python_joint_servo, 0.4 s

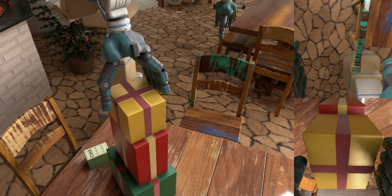R joints 27 83 58 68 -95 -75, 448 -793 1230, 18 -15 -97, 66 75 0, 145, tips 0 -86 180, 43 85 184, 14 85 184, -14 85 184, -43 85 184. L joints 50 14 60 16 -108 98, 653 241 1028, 0 0 -100, 0 -100 0, 156, tips 0 97 180, 43 -93 183, 14 -93 183, -14 -93 183, -43 -93 183. Torso joints 671. Camera 675 -1293 1636, -27 74 -62, 95 31 -5
right.servo_j([0.463, 1.447, 1.007, 1.191, -1.655, -1.313])
right.gripper.move(0.145)
right.move_thumb(0.000, -0.086, 0.180)
right.move_index(0.043, 0.085, 0.184)
right.move_middle(0.014, 0.085, 0.184)
right.move_ring(-0.014, 0.085, 0.184)
right.move_little(-0.043, 0.085, 0.184)
left.servo_j([0.879, 0.244, 1.041, 0.280, -1.890, 1.708])
left.gripper.move(0.156)
left.move_thumb(0.000, 0.097, 0.180)
left.move_index(0.043, -0.093, 0.183)
left.move_middle(0.014, -0.093, 0.183)
left.move_ring(-0.014, -0.093, 0.183)
left.move_little(-0.043, -0.093, 0.183)
torso.move(0.671)

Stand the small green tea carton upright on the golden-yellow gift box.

right.servo_j([0.355, 1.597, 1.264, 1.371, -1.685, -1.002])
right.gripper.move(0.118)
right.move_thumb(0.000, -0.072, 0.181)
right.move_index(0.043, 0.068, 0.184)
right.move_middle(0.014, 0.068, 0.184)
right.move_ring(-0.014, 0.068, 0.184)
right.move_little(-0.043, 0.068, 0.184)
left.servo_j([0.879, 0.244, 1.039, 0.280, -1.889, 1.708])
